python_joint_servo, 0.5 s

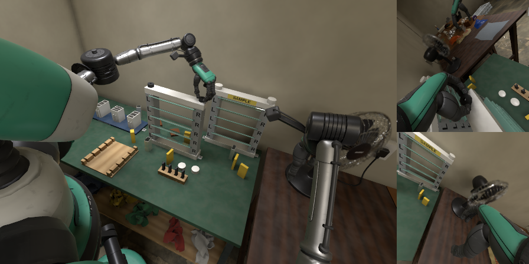R joints 75 31 -35 91 50 -97 18, 599 -174 361, 1 -2 -100, 96 27 1, 66, tips 15 6 125, 23 87 126, 6 87 126, -10 40 66, -21 39 60. L joints 111 44 -94 52 127 -81 -60, 615 280 345, 1 -1 -100, -36 93 -1, 23, tips 15 -27 124, 24 -64 125, 7 -66 126, -10 -43 56, -22 -42 51. Torso joints 254. Base. Camera 159 -281 721, 50 61 -62, 82 -57 10
right.servo_j([1.305, 0.550, -0.605, 1.593, 0.866, -1.695, 0.319])
right.gripper.move(0.066)
right.move_thumb(0.015, 0.006, 0.125)
right.move_index(0.023, 0.087, 0.126)
right.move_middle(0.006, 0.087, 0.126)
right.move_ring(-0.010, 0.040, 0.066)
right.move_little(-0.021, 0.039, 0.060)
left.servo_j([1.932, 0.765, -1.640, 0.911, 2.212, -1.421, -1.049])
left.gripper.move(0.023)
left.move_thumb(0.015, -0.027, 0.124)
left.move_index(0.024, -0.064, 0.125)
left.move_middle(0.007, -0.066, 0.126)
left.move_ring(-0.010, -0.043, 0.056)
left.move_little(-0.022, -0.042, 0.051)
torso.move(0.254)
base.move(0.000, 0.000, 0.000)

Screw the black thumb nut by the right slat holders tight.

right.servo_j([1.304, 0.550, -0.605, 1.591, 0.866, -1.693, 0.317])
right.gripper.move(0.065)
right.move_thumb(0.015, 0.007, 0.125)
right.move_index(0.024, 0.087, 0.126)
right.move_ring(-0.010, 0.040, 0.065)
left.servo_j([2.169, 0.963, -1.906, 1.478, 1.663, -1.036, 0.293])
left.gripper.move(0.032)
left.move_thumb(0.016, -0.022, 0.124)
left.move_index(0.023, -0.069, 0.125)
left.move_middle(0.007, -0.071, 0.125)
left.move_ring(-0.011, -0.042, 0.056)
